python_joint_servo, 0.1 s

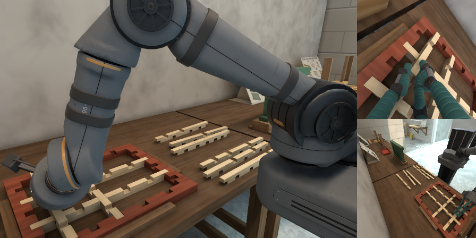R joints -82 27 54 107 85 -49 80, 518 457 39, 78 0 -63, 63 -2 78, 21. Torso joints 713. Base. Camera -52 563 397, 70 -64 -31, -67 -74 1
arm.servo_j([-1.434, 0.465, 0.939, 1.860, 1.482, -0.857, 1.391])
arm.gripper.move(0.021)
torso.move(0.713)
base.move(0.000, 0.000, 0.000)

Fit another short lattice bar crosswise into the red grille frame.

arm.servo_j([-1.435, 0.466, 0.955, 1.857, 1.468, -0.862, 1.410])
arm.gripper.move(0.009)
